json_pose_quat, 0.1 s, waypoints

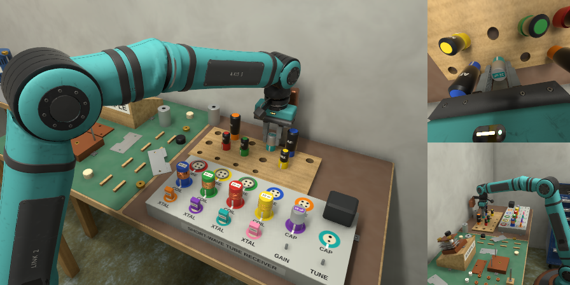R 836 -72 50, 0 0 -100, -32 95 0, 29. Camera 187 -498 598, 55 58 -59, 72 -69 -1
{"arm": {"position": [0.836, -0.072, 0.050], "rotation": [0.002, -0.162, 0.987, 0.000], "gripper": 0.029}}

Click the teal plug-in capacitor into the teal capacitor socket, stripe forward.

{"arm": {"position": [0.836, -0.072, 0.051], "rotation": [0.002, -0.166, 0.986, 0.000], "gripper": 0.000}}
